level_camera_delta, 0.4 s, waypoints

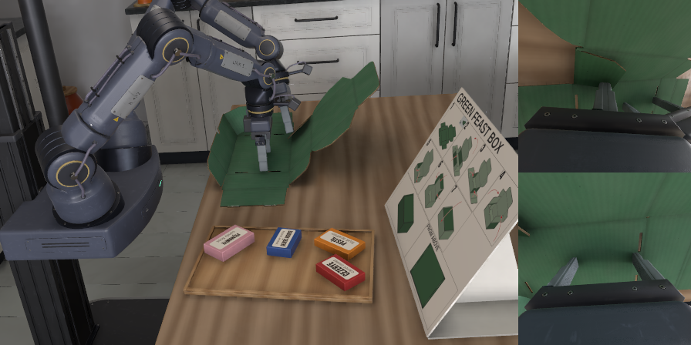R -42 684 1460, 0 100 0, -7 0 -100, 100. L 28 662 1583, 17 90 -41, -12 -39 -91, 0. Base. Camera 699, -4 45 89, 100 8 0

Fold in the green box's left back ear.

R499508500500499501501 L482481551498501503500 B500500500
